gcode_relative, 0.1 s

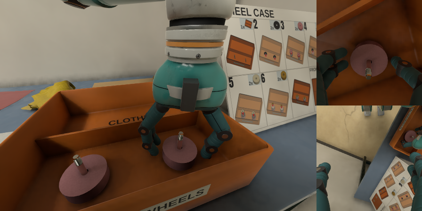R 293 -83 343, 0 0 -100, 0 100 0, 126, tips 0 -75 146, 12 74 147, -12 74 147. L 300 138 32, 1 0 -100, 56 -83 0, 72, tips 0 45 146, 12 -44 147, -12 -43 147. Base. Head 45 30. Camera 172 64 198, 61 61 -50, 71 -71 0

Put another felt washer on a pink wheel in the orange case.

T2 G91 G1 X0.0 Y0.0 Z7.2 A0.0 B0.0 C0.0 S72.2
